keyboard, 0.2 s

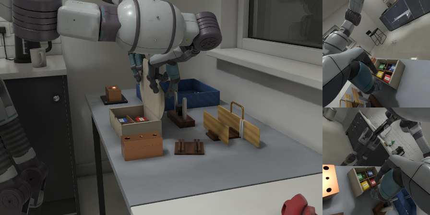R -3 265 1141, -7 95 30, -83 -22 51, 14, tips 22 33 153, 23 81 155, 8 54 93. L -84 271 1394, 11 95 -30, 36 24 90, 15, tips 22 -33 153, 23 -84 155, 8 -54 93. Base. Camera 440, -1 27 96, 100 3 0

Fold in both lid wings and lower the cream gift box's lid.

R> x5 thumb 0 2 0 index 0 -3 0 L> x5 thumb -1 -2 0 index 0 2 0
